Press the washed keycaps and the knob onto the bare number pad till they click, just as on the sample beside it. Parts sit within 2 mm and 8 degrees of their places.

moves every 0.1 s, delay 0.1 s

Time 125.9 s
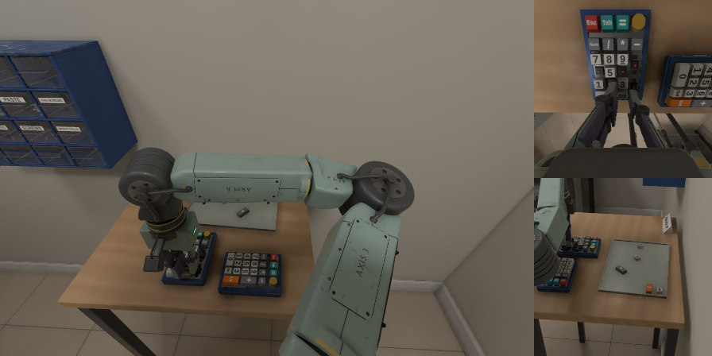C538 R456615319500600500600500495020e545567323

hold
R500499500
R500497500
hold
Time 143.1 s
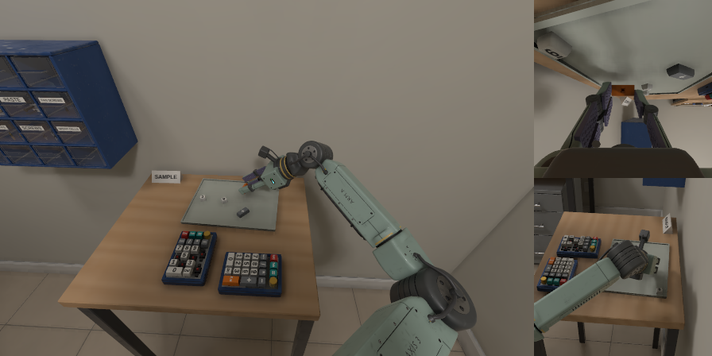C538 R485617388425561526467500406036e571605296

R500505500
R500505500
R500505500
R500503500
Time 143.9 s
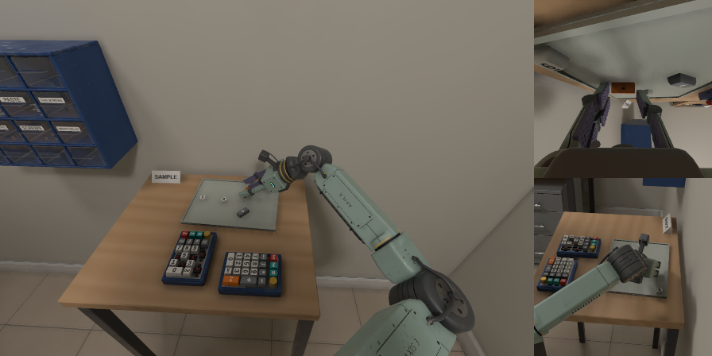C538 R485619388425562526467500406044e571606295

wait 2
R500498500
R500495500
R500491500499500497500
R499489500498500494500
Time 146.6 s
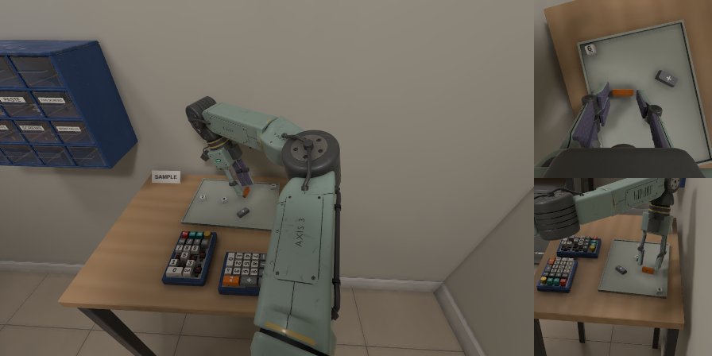C538 R480618390543589485468500405044e516557333

R501505500
R500502500500500500488
hold
hold
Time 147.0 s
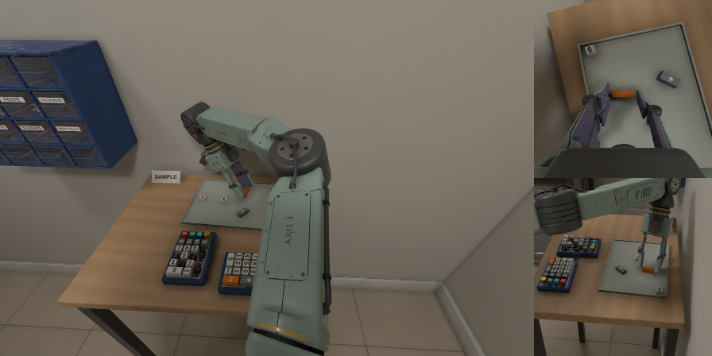C538 R480620390544588485468500405039e515557333

hold
hold
hold
R500500500500500500494
R500496500
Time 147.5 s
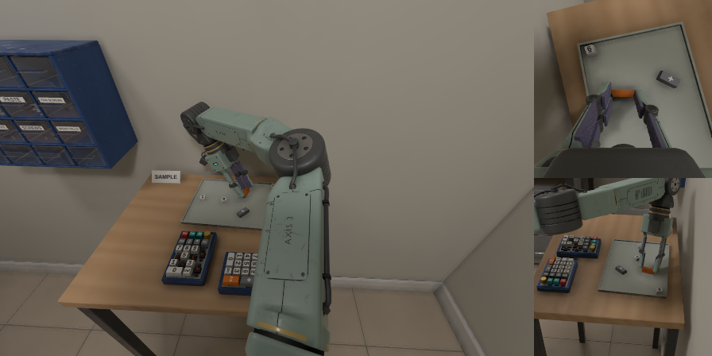C538 R480620390544588485468500405036e515557333

R500492500
R500486500501500503500
R501484500502500507500
R503485499504500513500
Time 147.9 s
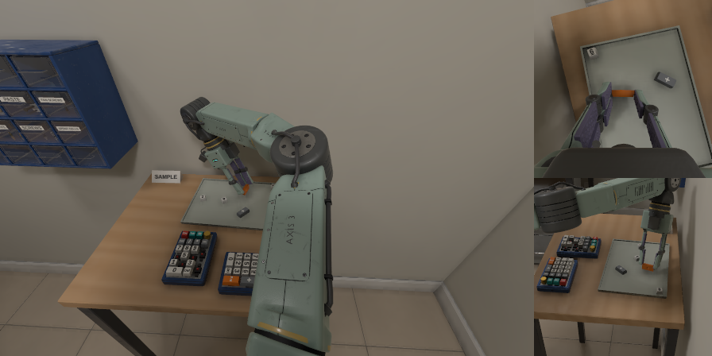C538 R480616390542590486468500405036e516556333

R504490499506500519500
R504494499508500524500
R504498499509501526500
R504500499509501528500
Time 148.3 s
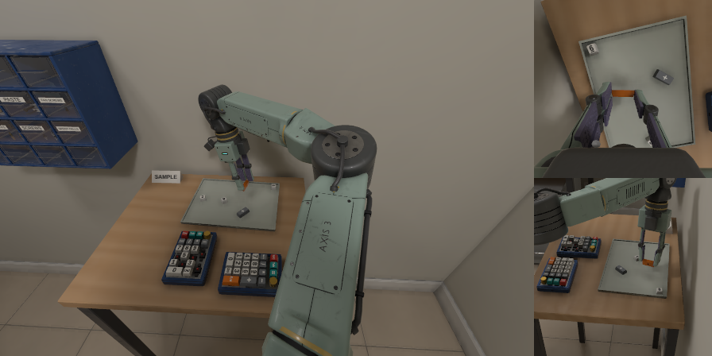C538 R482612389511599497468501405036e536554325

R504501499508500528500
R504503499509500527500
R504507499508500526500
R503508499507500520500
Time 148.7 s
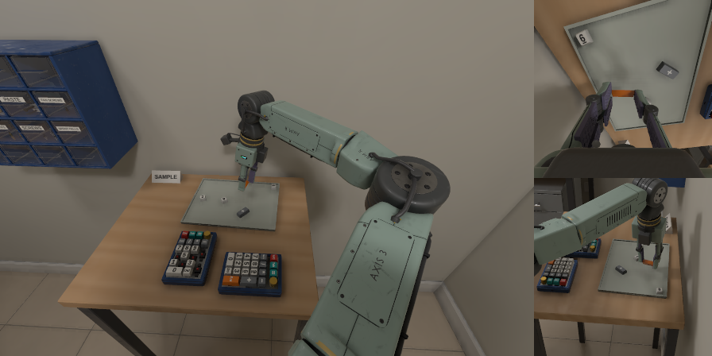C538 R483613389474596509468500405036e557564314

R502509500505500514500
R500510499503500508500
R500509500
R501507500
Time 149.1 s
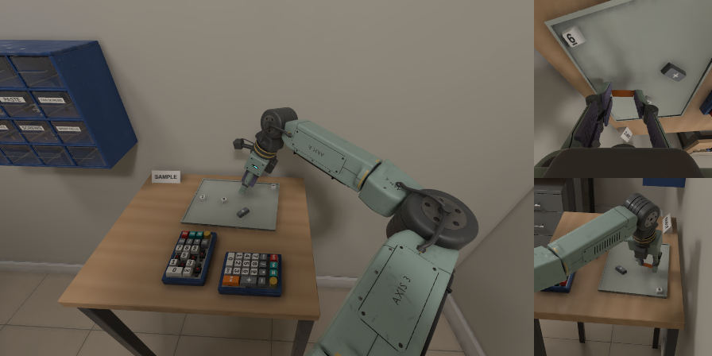C538 R484617389461591514468500405036e564572310

R500504500
R500505500
R500505500
R500504500
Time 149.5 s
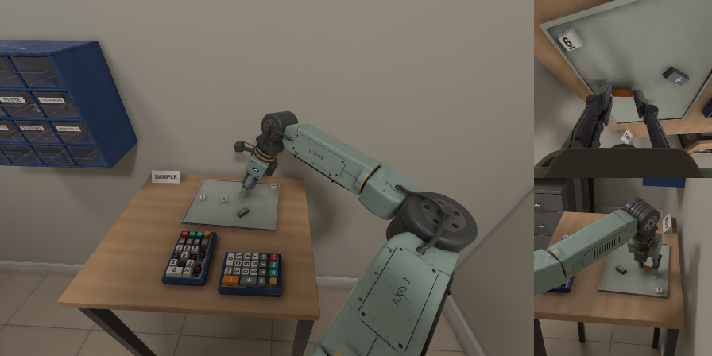C538 R484619389461591514468500405036e564573310

R500501500500500500510
R500500500500500500508
hold
hold
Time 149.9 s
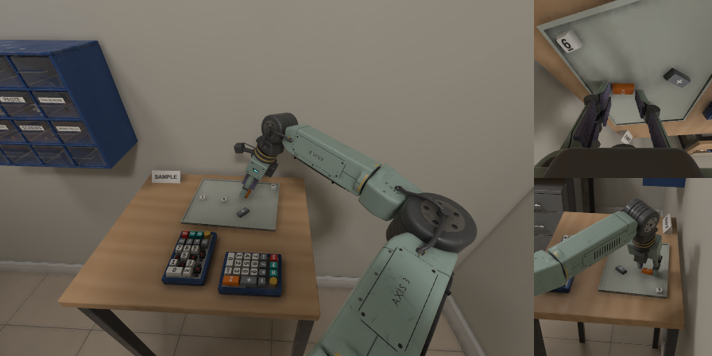C538 R484619389461591514468500405043e564573310

hold
hold
R500498500
R500495500
R499492500499500498500
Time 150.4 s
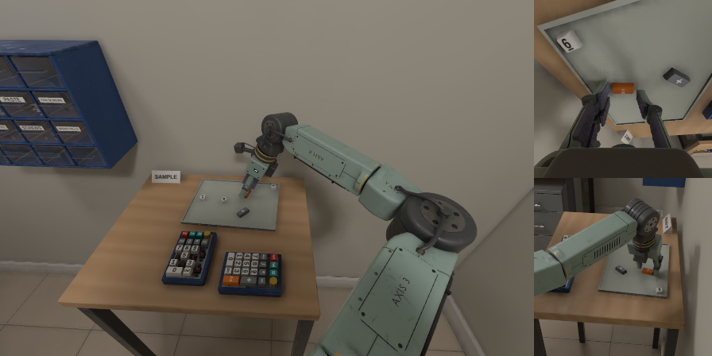C538 R484619389461591514468500405044e564573310

R498491500498500495500
R497493501496500489500
R497495501494500484500
R496498501493500480500
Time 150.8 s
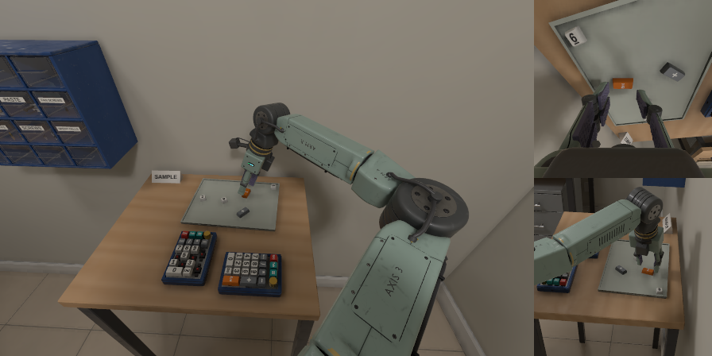C538 R483616389471595510468500405044e560568312

R495499502493500480500
R495499502495500483500
R497500501497500488500
R500500500498500493500
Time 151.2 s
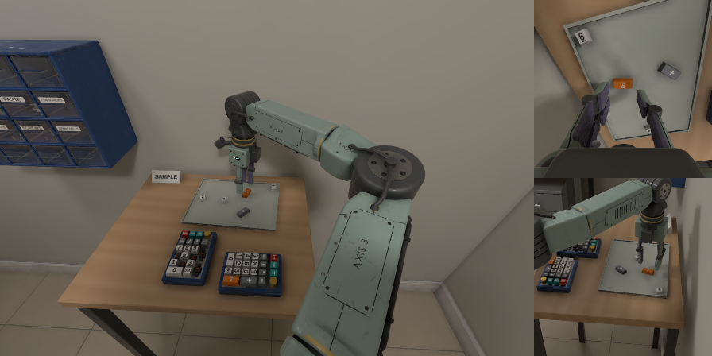C538 R481615389497600501468500405044e544558322

R500500500
hold
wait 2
R504502499500500500496
R508504497
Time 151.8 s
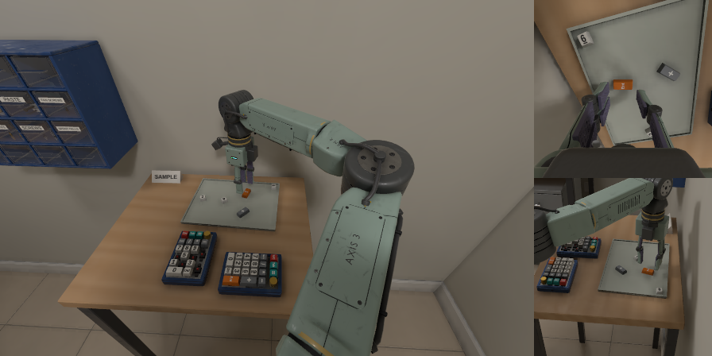C538 R481615389500600500468500405044e543557322

R507509498
R503514499
R500512500
R501507500500501500490
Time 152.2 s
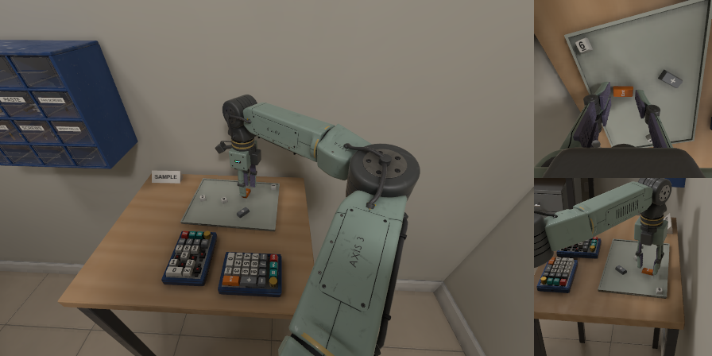C538 R484618389500600500468500405040e545559322

hold
R500501500500500500500
hold
R500500500
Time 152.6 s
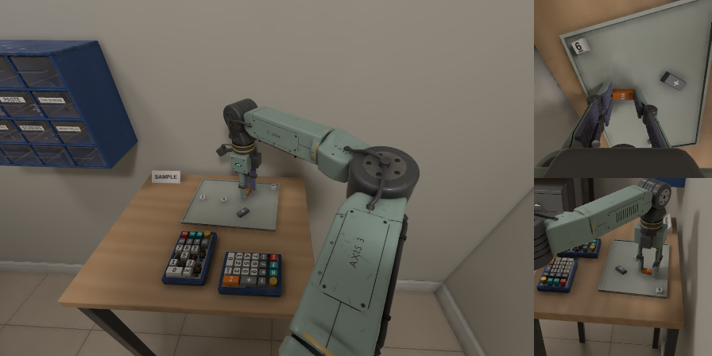C538 R484620389500600500467500406034e545559322

R500495500500500500495
R499488499
R497481493500499500500
R495477485500498500500
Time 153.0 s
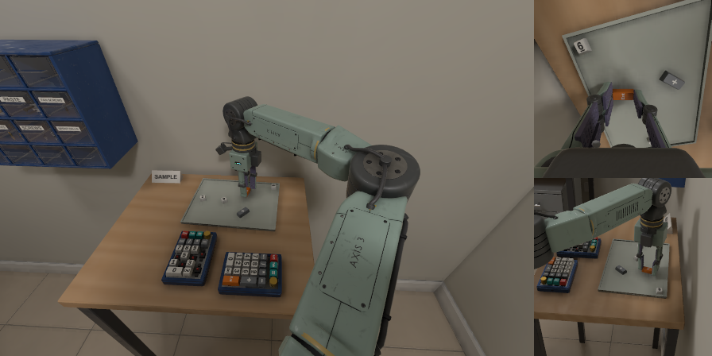C538 R484617388500600500467500406034e545557321

R490478469500496500500
R484484453500495500500
R480491441500493500500
R478497435499492500500
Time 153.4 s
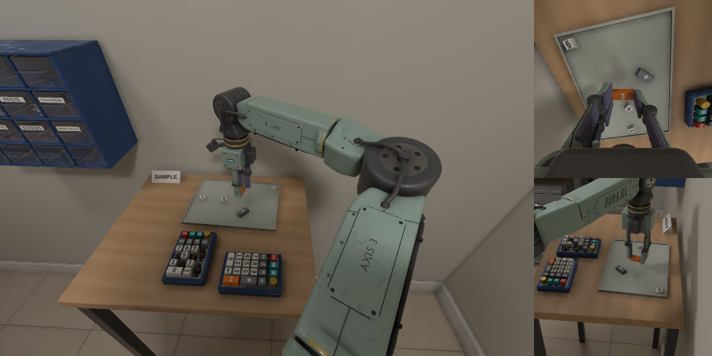C538 R480610377500600501472501404034e548552317

R478500435498492500500
R478501433498492500500e508502495
R477500432499492500500e506509500
R477501434499492500500e501507503
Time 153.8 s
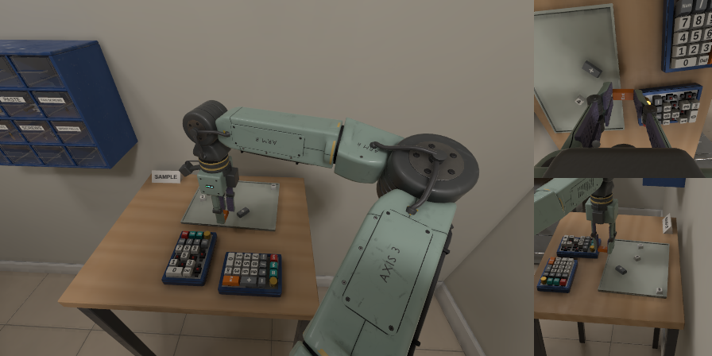C538 R471609350500600501483501401034e553550312

R480502441499493500500
R483503448499494500500
R488504465499496500500
R493504482
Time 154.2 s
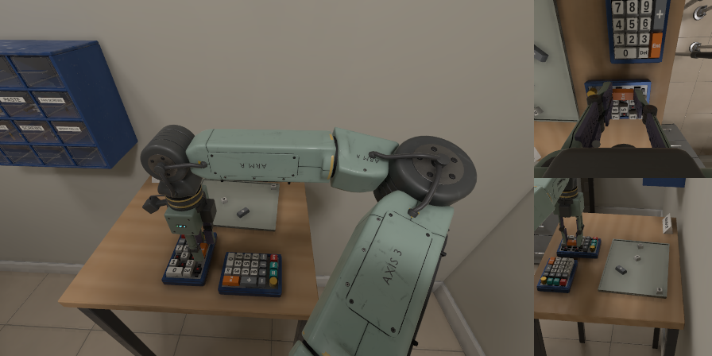C538 R463609326501600501493501400034e552550313

R497504493498499501500
R499503498
R500502500
hold
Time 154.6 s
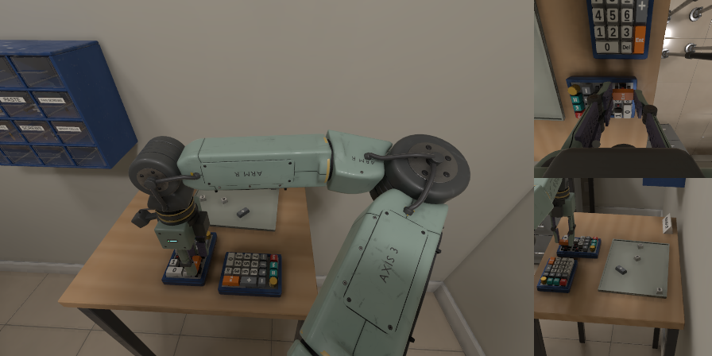C538 R461611321500600500495500400034e551550314

R500501500
hold
hold
hold
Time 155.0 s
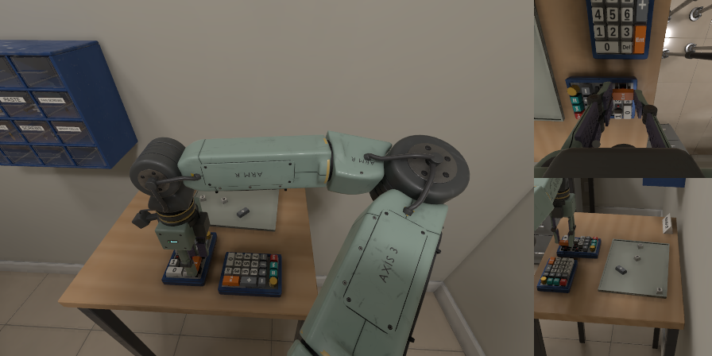C538 R461611321500600500495500400034e551550314

R501504500
R502508500
R501509500
R500507500501500500500
R500504500
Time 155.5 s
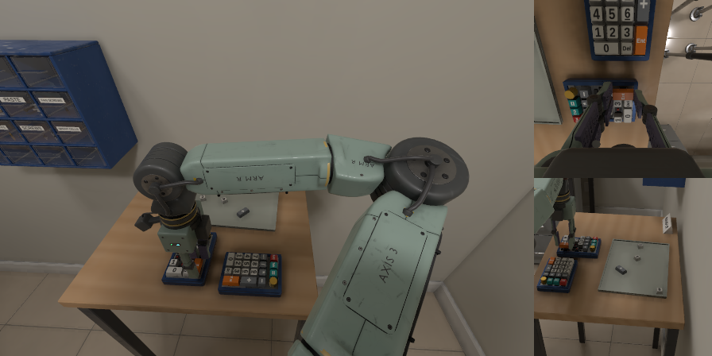C538 R461614321500600500495500400034e552552314

R500501500500500500510
R500500500500501500505
R500500500
R500500500500500500500
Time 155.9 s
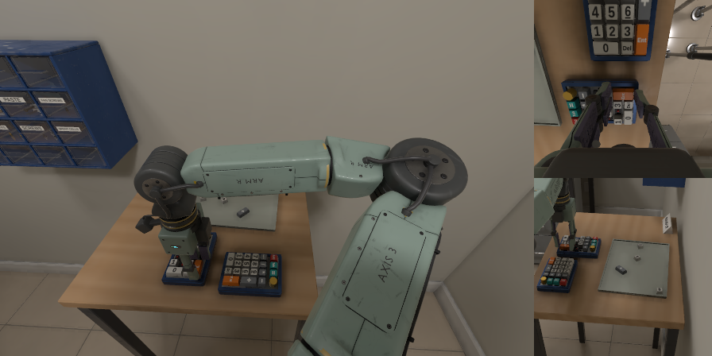C538 R461615321500600500495500400040e552552314

hold
R500498500
R500496500
hold
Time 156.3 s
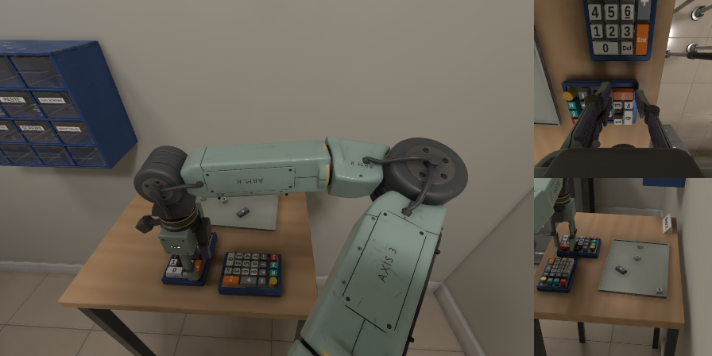C538 R461615321500600500495500400039e552551314

hold
hold
R500500500500500500461
hold
hold
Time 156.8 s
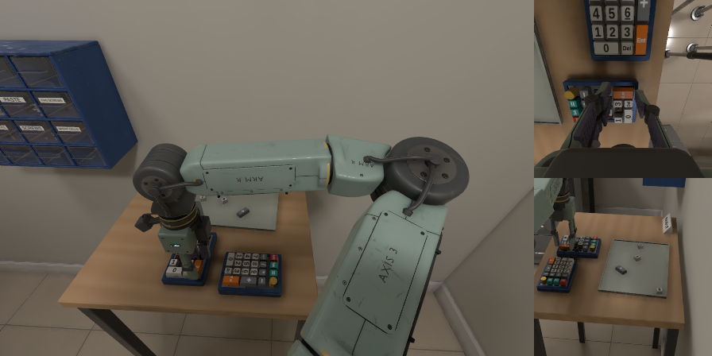C538 R461614321500600500495500400038e552551314

hold
hold
hold
hold
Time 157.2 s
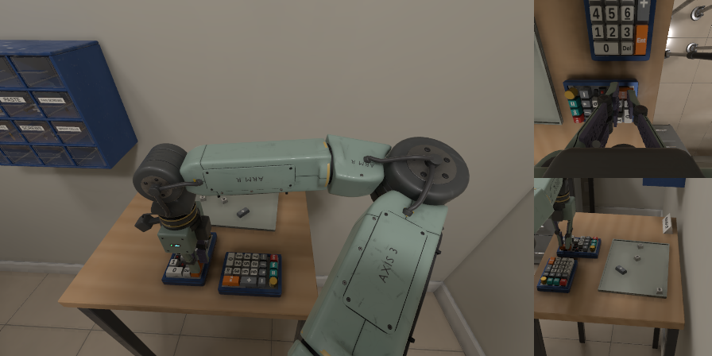C538 R461614321500600500495500400008e552551314

hold
R499503500
R498509500
R498512500
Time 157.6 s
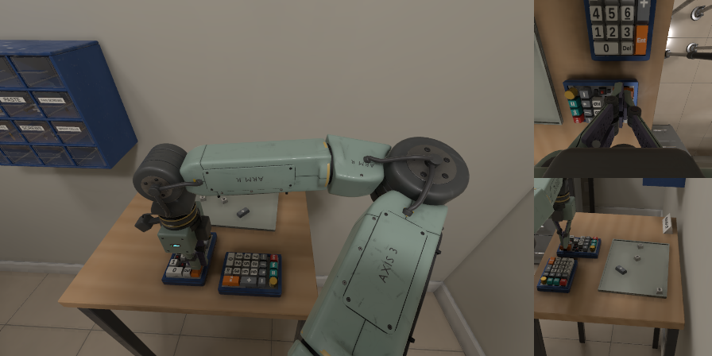C538 R461614321500600500495500400000e552551314

R499512500
R499509500
R499501500
R499497500
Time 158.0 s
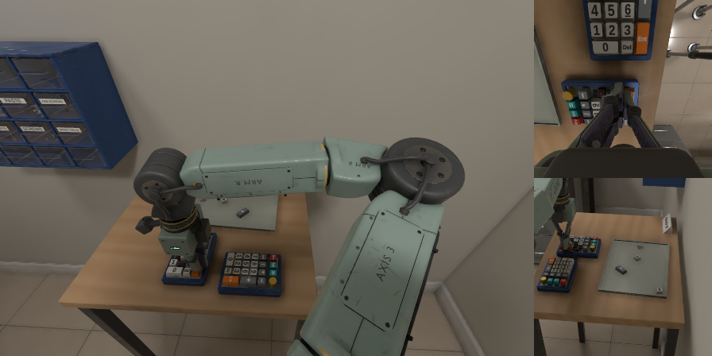C538 R461616321500600501495501400000e551552315

hold
hold
hold
hold
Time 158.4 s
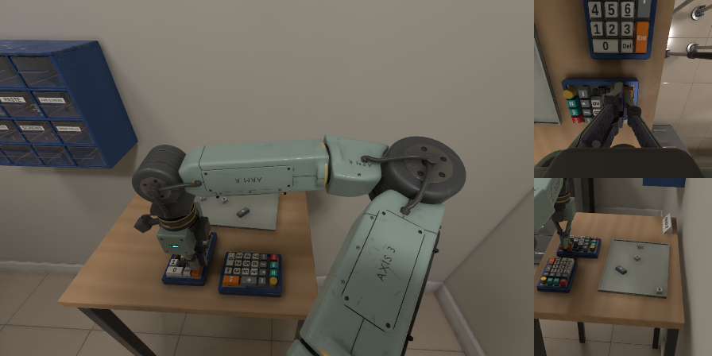C538 R461615321500600500495500400000e551551315

R500497500
R501494501
R504492506
R508491513500500500521
R516491527500499500500
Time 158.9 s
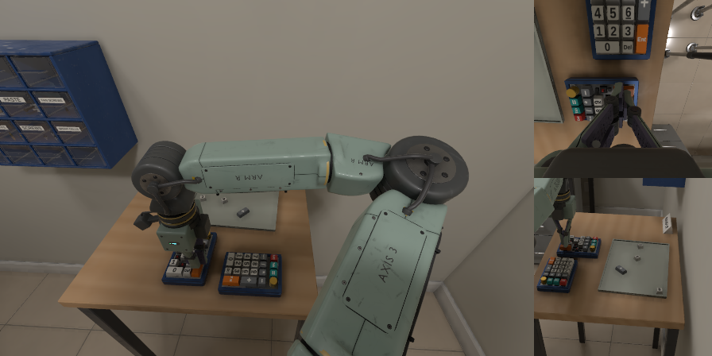C538 R462612322500600500495500400000e552551313

R524493540
R530496551500499500500
R532499554
R533500556500498499500
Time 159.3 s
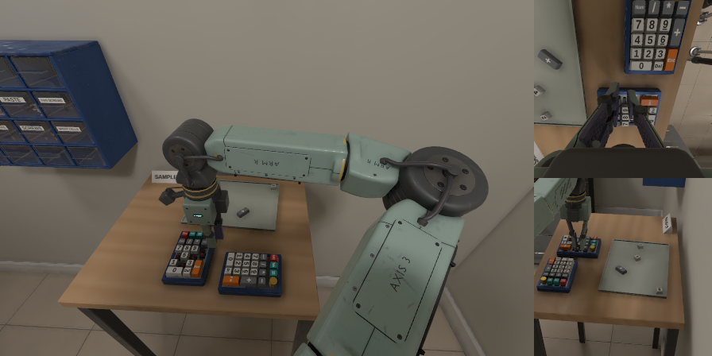C538 R472609340499600500496500400020e558555310

R534500557
R534500557501498500500
R534500558
R534501558501499499500
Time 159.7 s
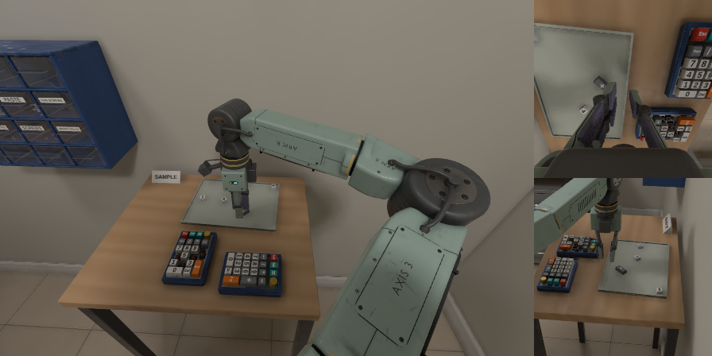C538 R486609363499600499499499400021e559559311

R534501558501499499500
R533504556501498499500
R531508553
R525512543
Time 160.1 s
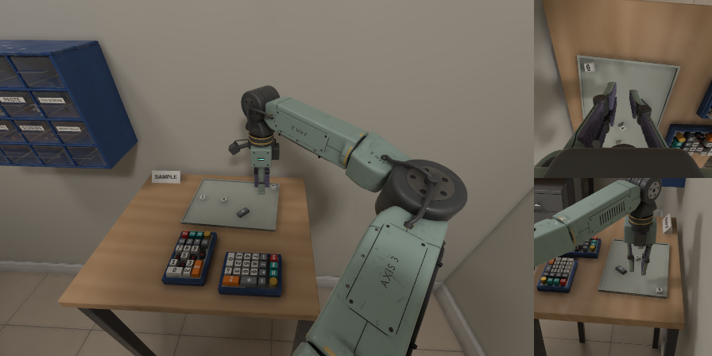C538 R498610383499600499500499400021e555561315

R516512530502499500500
R508511516
R502509507
R500507502
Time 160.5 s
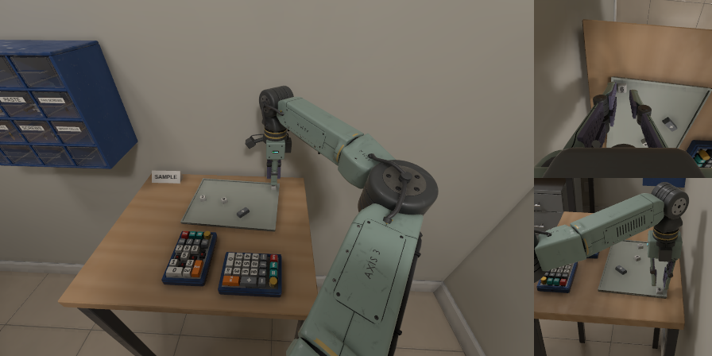C538 R506615397499600500501500400021e551565319

R500504500
R500502500
hold
hold
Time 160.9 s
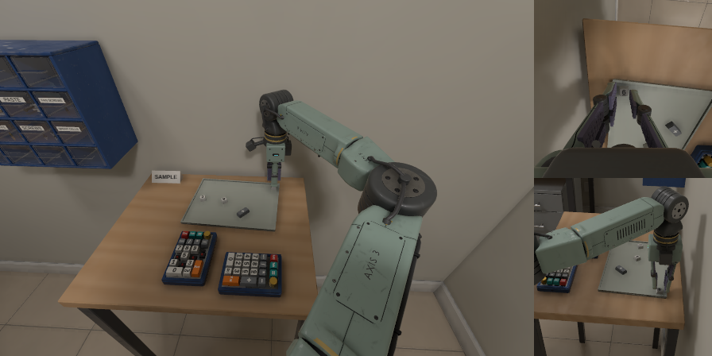C538 R506617397500600500501500400021e551565319

hold
R499506499500499500500
R499510498499498500500
R499510499
R499505500500499500490
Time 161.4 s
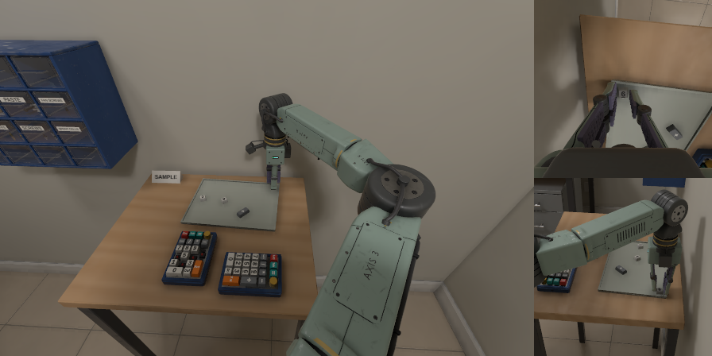C538 R506619397500600500503500400021e552566319

hold
hold
hold
hold
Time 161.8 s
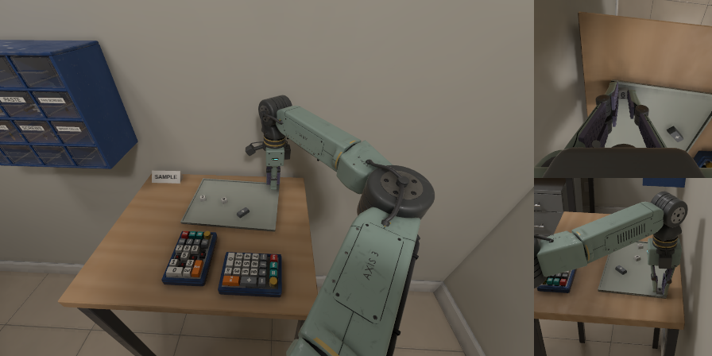C538 R505620397500600500503500400015e552567319

hold
R500499500500500500495
R500494500
R500488499
R496481494500496500500
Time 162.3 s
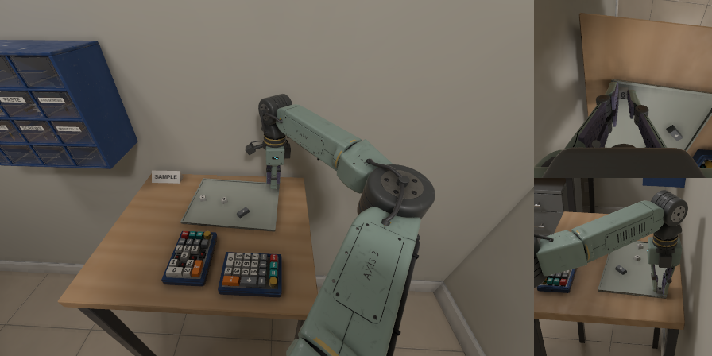C538 R505618397500600500504500400014e551565319

R491477487500492499500
R481478474500484499500
R472484461500476500500
R465492451499469500500
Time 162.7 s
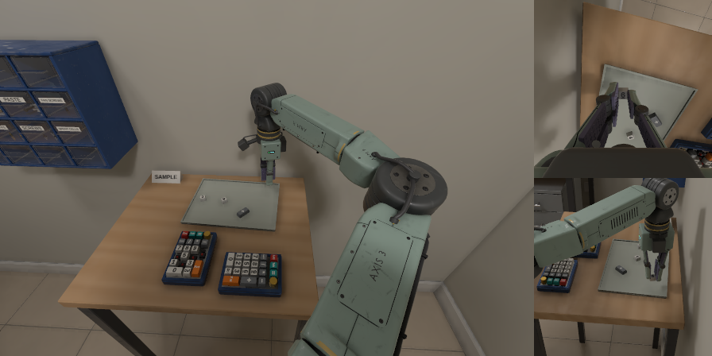C538 R498610387500600501525501403014e554561316

R462497446499467500500
R459500444499465500500
R460501443499465500500
R460501444498465500500
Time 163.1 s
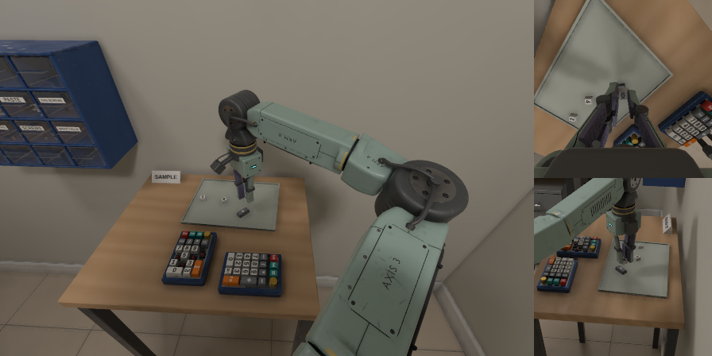C538 R484609367501600502562501422014e556560314

R459501443498464500500
R459500445498465501500
R459500444499465501500
R463502449499468500500
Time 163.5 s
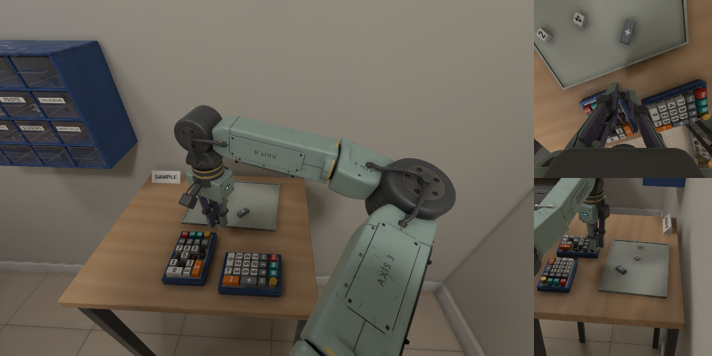C538 R468609344500600501592500461014e554561316

R469503457499473500500
R479504472499482500500
R489504485499490501500
R496504494
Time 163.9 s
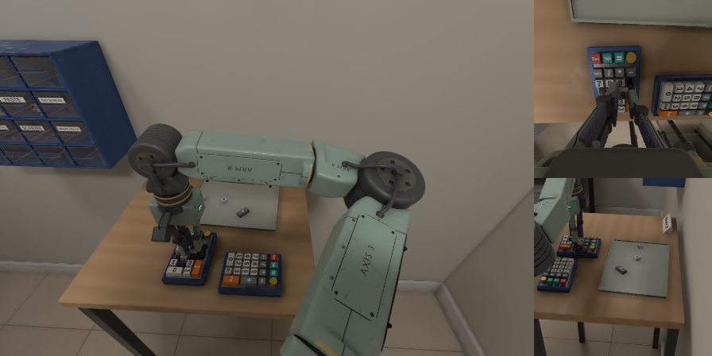C538 R457610329501600501600499493014e546562322

R498503498
R499502500
hold
R500501500
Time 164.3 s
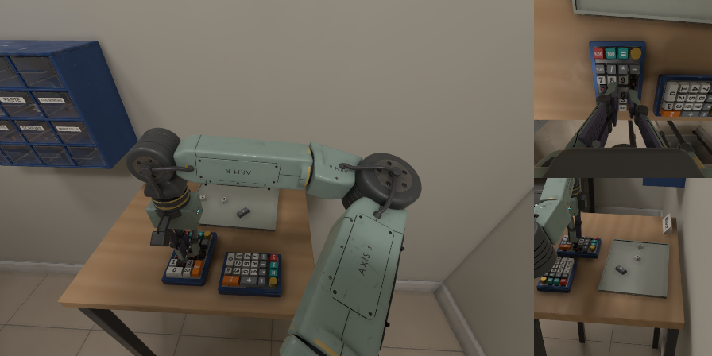C538 R456611328500600500600500495014e546563322

hold
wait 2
R500504500
R500509500
R500510500
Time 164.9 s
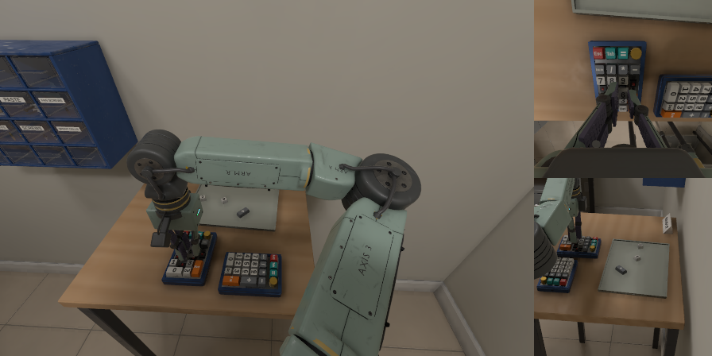C538 R456613328500600500600500495014e546564322

R500507500
R500504500
R500501500500500500510
R500500500500500500505
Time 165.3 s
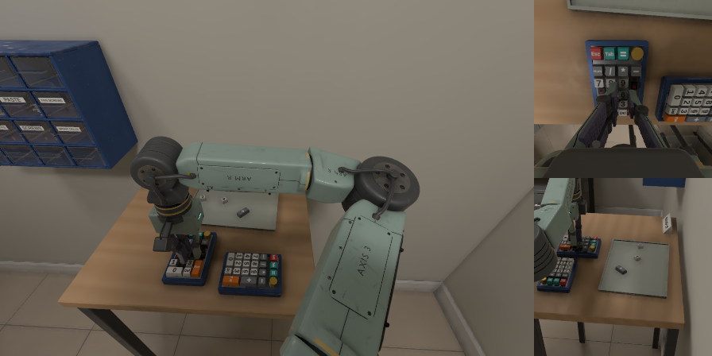C538 R456615328500600500600500495015e546565323

hold
hold
hold
R500499500
R500497500
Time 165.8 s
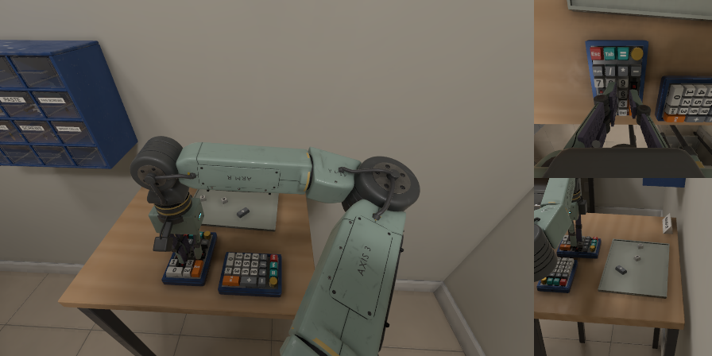C538 R456615328500600500600500495020e546564322

R500497500
hold
hold
R500500500500500500480
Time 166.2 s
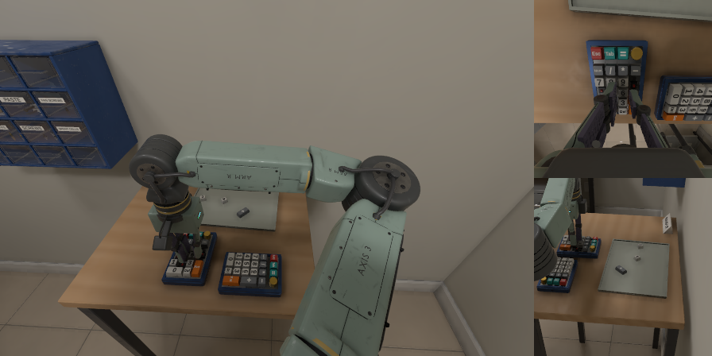C538 R456614328500600500600500495020e546564322

hold
hold
hold
hold
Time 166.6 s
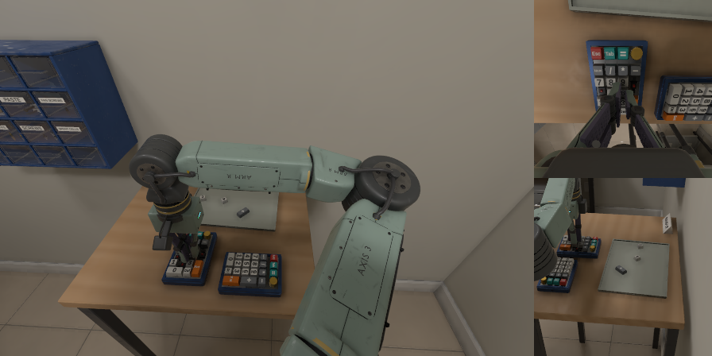C538 R456614328500600500600500495001e546564322

hold
R500501500
R500506500
R500511500
